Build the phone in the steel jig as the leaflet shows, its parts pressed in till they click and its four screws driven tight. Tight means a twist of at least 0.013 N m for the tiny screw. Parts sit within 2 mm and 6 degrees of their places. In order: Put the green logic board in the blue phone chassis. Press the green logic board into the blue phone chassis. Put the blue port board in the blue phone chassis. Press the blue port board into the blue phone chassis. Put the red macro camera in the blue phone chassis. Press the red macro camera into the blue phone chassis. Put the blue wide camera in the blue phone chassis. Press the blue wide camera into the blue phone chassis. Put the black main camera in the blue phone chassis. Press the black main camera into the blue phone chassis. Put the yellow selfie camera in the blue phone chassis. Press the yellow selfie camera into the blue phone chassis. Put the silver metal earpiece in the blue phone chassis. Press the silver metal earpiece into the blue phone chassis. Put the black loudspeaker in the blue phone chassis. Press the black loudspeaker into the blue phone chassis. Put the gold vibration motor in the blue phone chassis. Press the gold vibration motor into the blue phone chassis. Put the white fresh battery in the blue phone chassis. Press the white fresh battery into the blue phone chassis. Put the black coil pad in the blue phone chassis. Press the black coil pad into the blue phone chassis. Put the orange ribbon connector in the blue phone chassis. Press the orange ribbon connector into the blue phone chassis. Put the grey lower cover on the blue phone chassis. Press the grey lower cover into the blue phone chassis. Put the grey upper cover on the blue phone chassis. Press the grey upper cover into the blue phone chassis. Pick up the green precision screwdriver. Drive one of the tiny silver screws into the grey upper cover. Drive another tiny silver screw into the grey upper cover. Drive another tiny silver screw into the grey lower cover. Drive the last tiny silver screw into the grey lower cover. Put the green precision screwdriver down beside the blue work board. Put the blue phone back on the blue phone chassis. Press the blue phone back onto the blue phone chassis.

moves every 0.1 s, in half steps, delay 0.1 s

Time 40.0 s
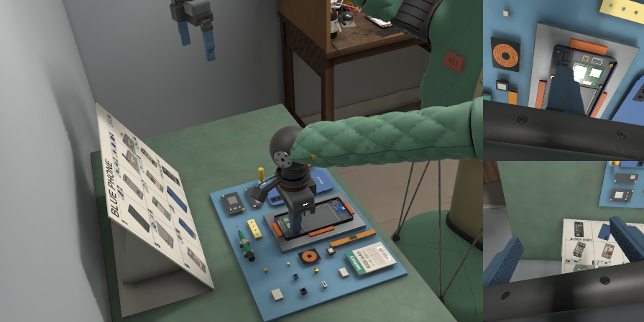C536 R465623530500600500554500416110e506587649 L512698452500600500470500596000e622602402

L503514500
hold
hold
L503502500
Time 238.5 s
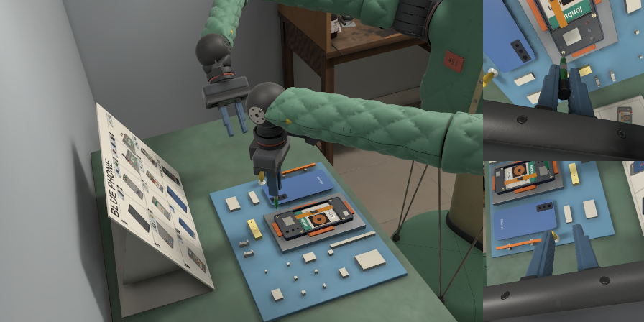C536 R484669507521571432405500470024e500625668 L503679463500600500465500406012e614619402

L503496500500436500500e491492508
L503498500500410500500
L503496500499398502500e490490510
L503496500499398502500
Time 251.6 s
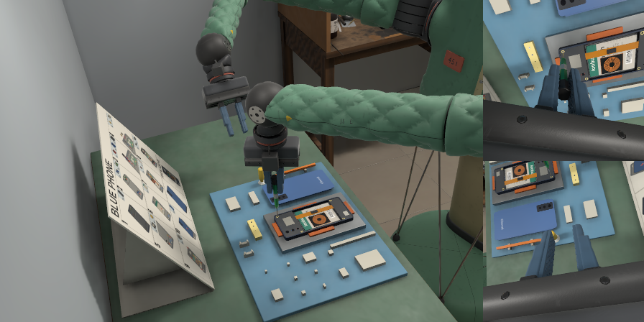C536 R484669507521571432405500470024e500625668 L503679463501600500600499493012e615609404

L503496500500392500500
L503494500500392500500e489482514
L503498500500392500500e488482516
L503496500500392500500e489478517
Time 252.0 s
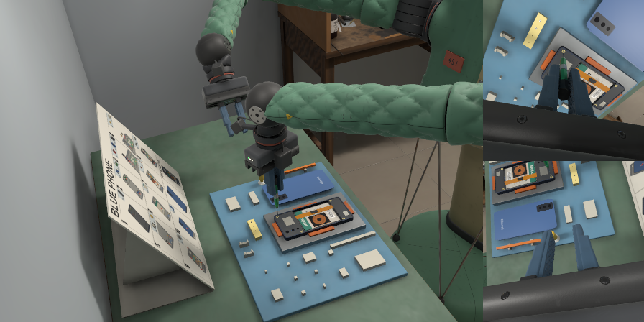C536 R484669507521571432405500470024e500625668 L503679463501600500572500569012e615603406

L503498500499390502500
L503496500499390502500e488480519
L503496500500392500500e487478520
L503496500500390500500e487478520
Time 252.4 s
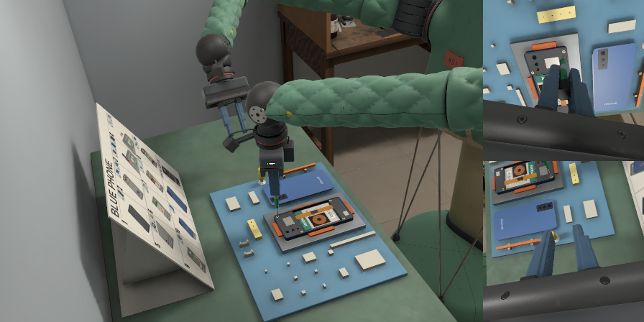C536 R484669507521571432405500470024e500625668 L503679463500600500498500600012e615596409

L503498500500392500500e486478522
L504496498500392500500
L503496500499392502500e487474526
L503496500499392502500e485470529
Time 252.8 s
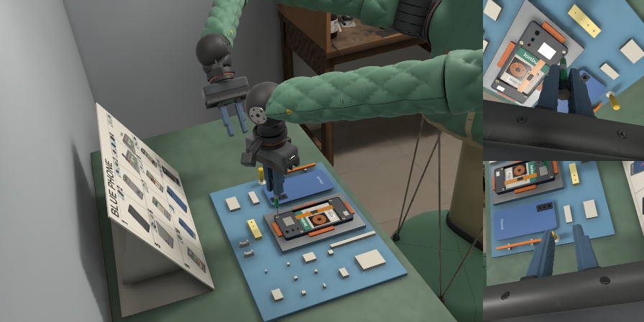C536 R484669507521571432405500470024e500625668 L503679463501600500424501565012e615589413

L503496500499390502500e484470530
L503496500502392501500e484470533
L503496500502394501500
L503496500500392500500e480472538
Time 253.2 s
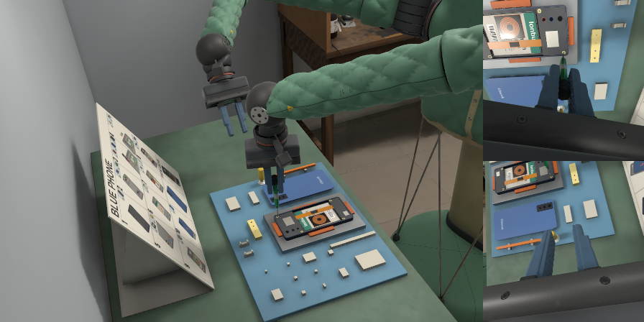C536 R484669507521571432405500470024e500625668 L503679463500600500401500489012e615579419

L503496500500390500500
L503496500499400502500e478472541
L504496498499436502500
L503496500500480500500
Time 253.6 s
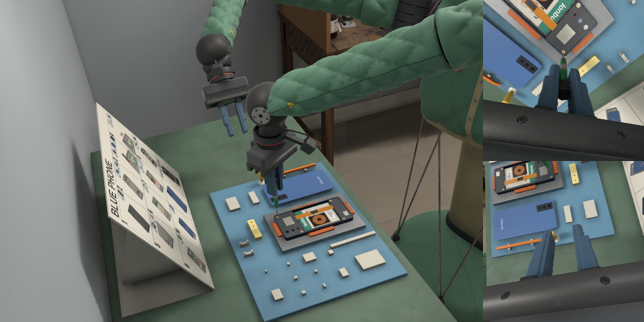C536 R484669507521571432405500470024e500625668 L503679463500600500439500420012e614570428

hold
L502498497500500500500
hold
L504496501
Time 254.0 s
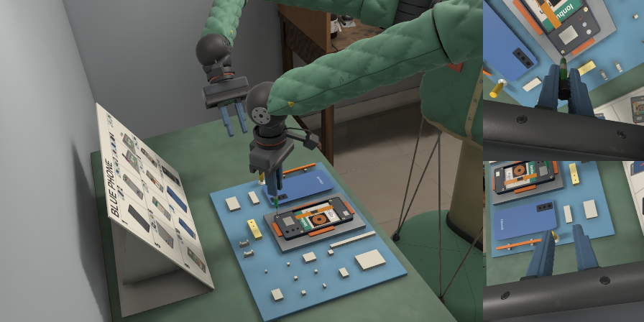C536 R484669507521571432405500470024e500625667 L503679463500600500447500415012e614569429

L503498502
L503500500
hold
L501500498
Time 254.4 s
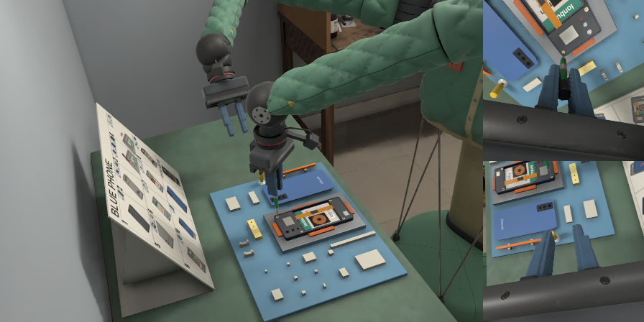C536 R484669507521571432405500470024e500625668 L503679463500600500447500415012e613569429

L503500500
hold
hold
hold
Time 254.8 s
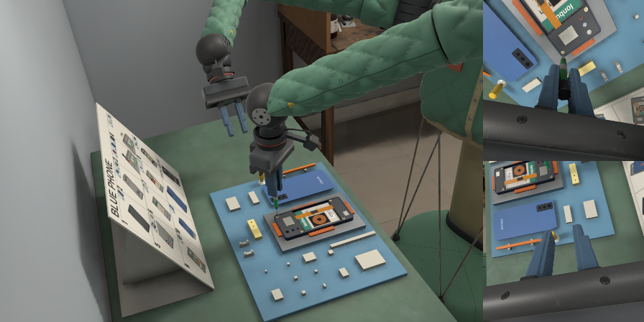C536 R484669507521571432405500470024e500625668 L503680463500600500447500415012e613569429

hold
L503498502
L504498501
L501498498
L501498498
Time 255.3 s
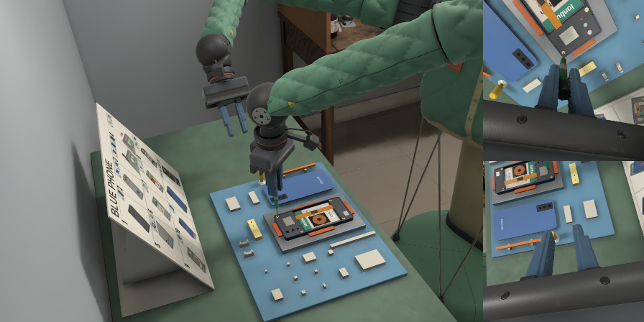C536 R484669507521571432405500470024e500625668 L503680463500600500447500415012e613569429

hold
hold
L506496499
L504498498
L501498498
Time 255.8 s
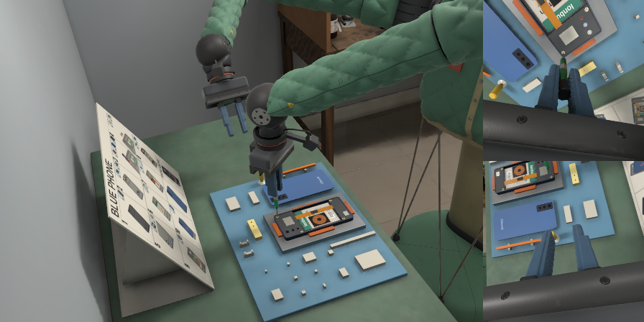C536 R484669507521571432405500470024e500625668 L503680463500600500447500415012e613569429

L503498500
L504498501
hold
L503498500
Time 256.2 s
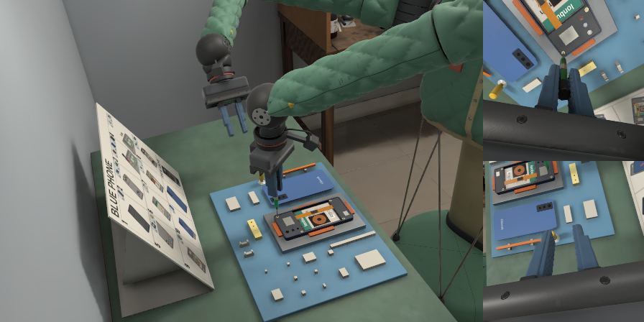C536 R484669507521571432405500470024e500625668 L503680463500600500447500415012e613569428

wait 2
L503500500
L504502501500502500500
L504502501500520500500
L504502501500542500500e486532486
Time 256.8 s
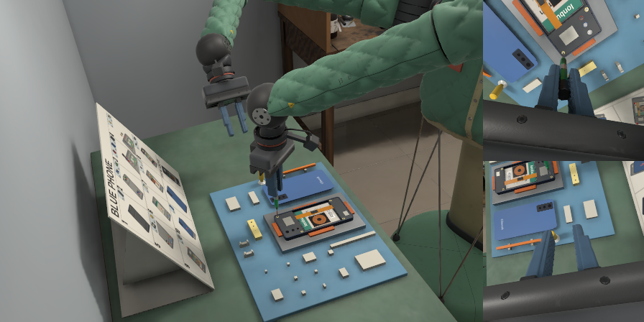C536 R484669507521571432405500470024e500625668 L503680463500600499445499417012e613570429

L504502498501568498500
L503502500501594498500e489556466
L504502498501606498500
L503502500500606500500e488556467
